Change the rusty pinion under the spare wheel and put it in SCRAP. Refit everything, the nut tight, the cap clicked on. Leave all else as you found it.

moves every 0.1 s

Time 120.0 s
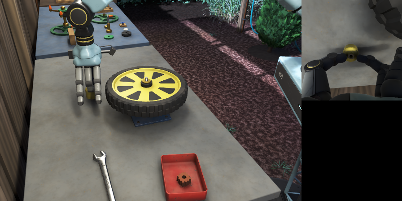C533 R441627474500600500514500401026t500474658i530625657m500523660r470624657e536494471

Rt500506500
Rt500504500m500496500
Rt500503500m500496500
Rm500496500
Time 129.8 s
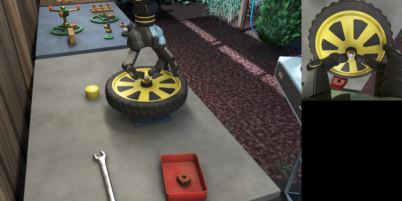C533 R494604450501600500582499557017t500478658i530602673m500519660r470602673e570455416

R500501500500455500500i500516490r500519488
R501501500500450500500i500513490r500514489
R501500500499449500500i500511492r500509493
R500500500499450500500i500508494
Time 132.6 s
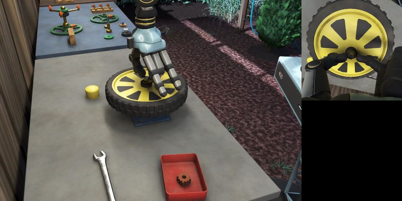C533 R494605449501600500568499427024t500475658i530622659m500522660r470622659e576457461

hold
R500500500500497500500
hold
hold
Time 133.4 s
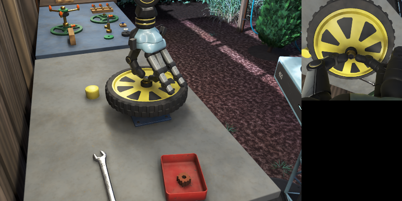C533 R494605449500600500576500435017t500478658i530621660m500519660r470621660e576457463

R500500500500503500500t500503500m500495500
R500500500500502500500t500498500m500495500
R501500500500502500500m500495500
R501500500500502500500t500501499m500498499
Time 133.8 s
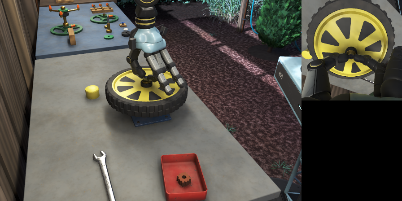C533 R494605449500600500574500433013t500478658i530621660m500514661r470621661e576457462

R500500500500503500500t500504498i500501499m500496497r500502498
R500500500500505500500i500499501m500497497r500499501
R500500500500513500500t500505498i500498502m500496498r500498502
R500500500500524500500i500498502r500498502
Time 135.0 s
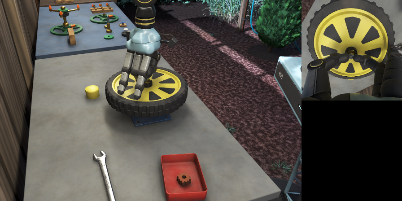C533 R493605449500600500447500415010t500480658i530609670m500514660r470605672e574454447

R500501500500551500500
R500501500501550500500
R500501500501550500500i500496502r500502499
R500501500501550500500
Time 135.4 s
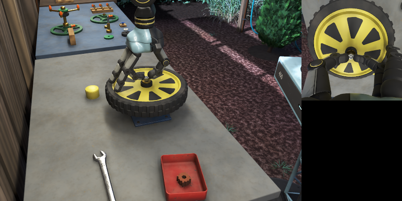C533 R493605449500600500404500471010t500480658i530605672m500514660r470608671e573454441

R501501501500551500500i500496502
R501501501500551500500i500496502
R501501501500550500500
R501501500501550500500i500496502
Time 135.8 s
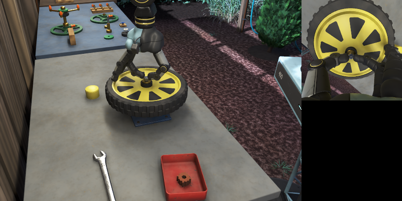C533 R493605449499600500409500541010t500481658i530600674m500514660r470608671e572454435

R501501500501550500500
R501500500501550500500
R501500500500550500500
R501501500500551500500
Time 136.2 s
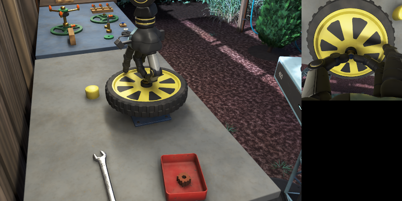C533 R494605450500600500458500591010t500481658i530598675m500514660r470608671e571454428

R501501500500551500500t500505498i500498500m500491496
R501500500501550500500
R501500500501550500500
R501500500501550500500i500499501
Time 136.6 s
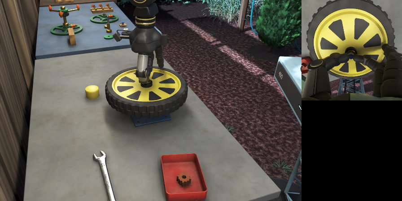C533 R494605449500600500528500596010t500481658i530596676m500514660r470608671e570455421

R501501500500551500500
R501501499500550500500
R500500499501550500500
R500500500501541500500
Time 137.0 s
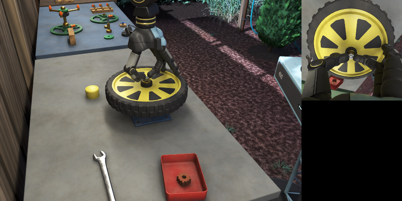C533 R494605449500600500584500554009t500481658i530595677m500514660r470608670e569456414

R500500500500523500500
R500500500500507500500
hold
hold
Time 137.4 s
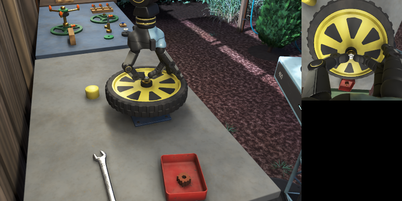C533 R494605449500600500594500535009t500481658i530595677m500514660r470608670e568457411

hold
hold
R500501500
hold
R500501501
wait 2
R500501501500499500500t500503499m500495498
R500500500500497500500t500501500m500499500
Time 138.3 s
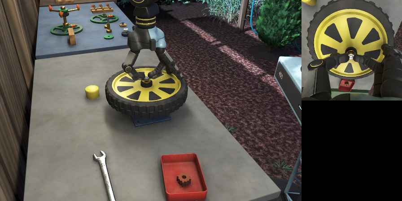C533 R494605449500600500593500536009t500481658i530595677m500514660r470608671e568457411

R500499500500496500500t500499500m500501500
R500498500500496500500
R500498501500496500500t500498500m500502500
R500499501500495500500t500497500i500510495m500505500r500506496
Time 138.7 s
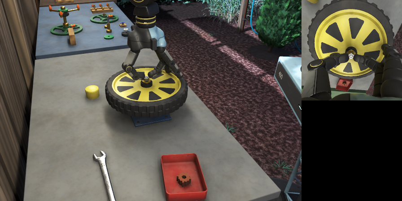C533 R494605449500600500591500541011t500480658i530595677m500514660r470608670e569456412

R500500500500486500500t500494500i500517491m500508500r500509494
R500500500500476500500t500496500i500517490r500512491
R500500500500463500500i500515490r500510492
R500500500499455499500i500511492r500509492
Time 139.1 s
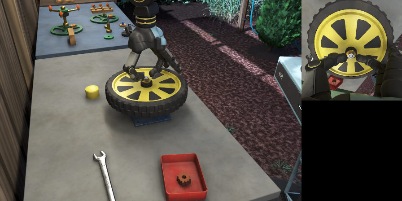C533 R494605449500600501573500568023t500476658i530612667m500522660r470618663e570455415

R500500500499450499500i500512491r500505495
R500500500499450500500i500508493r500504496
R500501500500449500500r500503497
R500501500500449500500i500504496r500503497
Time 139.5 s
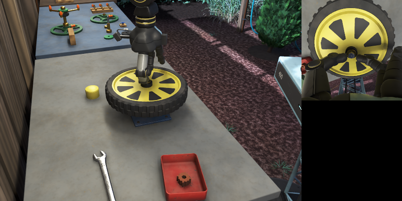C533 R494605449500600501511499599024t500475658i530621660m500522660r470619662e571454423

R500500499499450500500
R501500500499451500500r500506495
R501500500499452500500
R500501500500452500500r500507494
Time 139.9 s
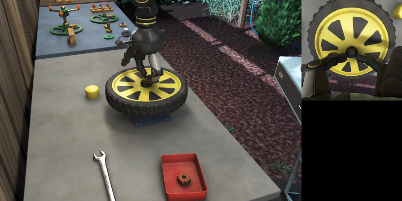C533 R494605449500600500444500583024t500475658i530621660m500522660r470621660e572453429

R500501500500452500500
R500500500499452500500
R500500500499452500500
R500500500499451500500
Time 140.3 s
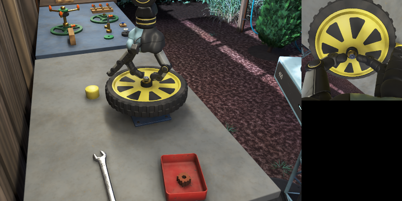C533 R494605449500600500404500529024t500475658i530621660m500522660r470625657e573453435

R501501500500451500500
R500501500500452500500
R500501500500452500500
R500500500499452500500
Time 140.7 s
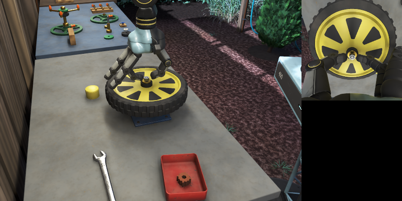C533 R494605449499600500408500461024t500475658i530621660m500522660r470625657e574453441

R500500500499452500500
R500500500500451500500
R500501499500450500500
R500500499500450500500
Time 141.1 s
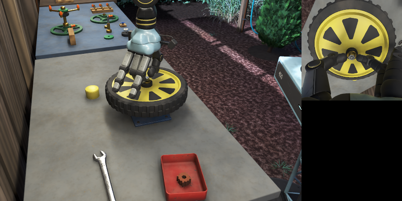C533 R494605449500600500454500411024t500475658i530621660m500522660r470625657e575454448

R500500500499450500500
R500500500499450500500
R500501500500450500500
R500501500500450500500
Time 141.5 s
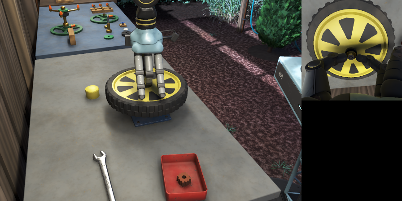C533 R494606449500600500524500403024t500475658i530621660m500522660r470625657e575455455

R500501500499449500500
R500500500499452500500
R500500500500468500500
R500500499500486500500
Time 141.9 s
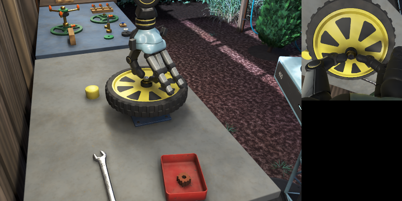C533 R494606449501600500576500435024t500475658i530621660m500522660r470625657e576457462

hold
hold
R500500501500502500500t500502500i500503497m500498500
R500500500500503500500t500505500m500495500
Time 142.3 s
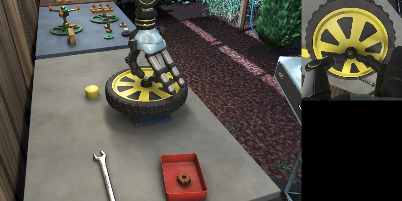C533 R494606449501600500578499437023t500475658i530621660m500522660r470625657e576457462

R500500500500503500500m500495500
R500500500500503500500t500504500i500504496m500495500
Rt500499500m500495500
R501500500500502500500m500495500
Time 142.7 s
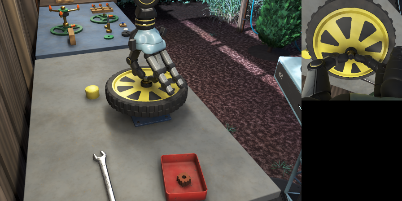C533 R494606449501600500575499434014t500479658i530620661m500516660r470625657e575457462

R501500500500503500500m500495500
Rt500502499i500504496m500498499
R500500500500502500500t500505498i500502498m500496497r500497502
R500500500500504500500t500507497i500498502m500493495r500493506
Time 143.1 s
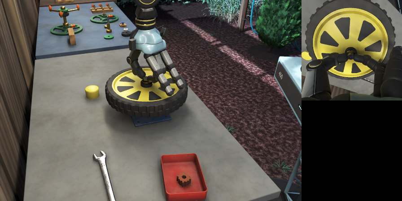C533 R494606449500600500573499432013t500478658i530619662m500514660r470624658e576457461

R500500500500514500500i500494504r500492507
R500500500500525500500t500506497i500493505m500492496r500492506
R500500499500537500500i500493505r500492506
R500500499501545500500i500492505r500492506
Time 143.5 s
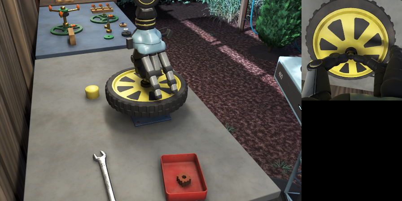C533 R494606449500600499548499412011t500480658i530612667m500514659r470614666e575456458

R499500500501549500500i500492505r500492505
R499500500500550500500i500493504r500492505
R500500500500551500500i500493504r500495503
R500500500500551500500i500494503r500494503
